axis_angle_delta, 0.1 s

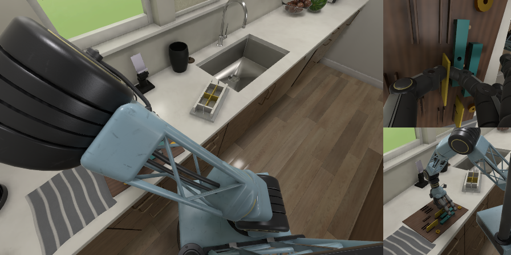R 406 384 968, -24 -13 -96, -83 -48 27, 0, tips 0 -12 175, 30 98 176, 0 8 177, -30 100 175. Camera 11 196 1675, 55 -6 -83, -11 -99 0

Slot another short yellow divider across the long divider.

position: 0.3 -0.6 2.5; rotation: -0.01 0.00 1.00 1.7; thumb: 0.0 2.6 -1.4; index: 0.0 0.0 0.0; middle: 0.0 -3.9 -2.5; ring: 0.0 0.0 0.0
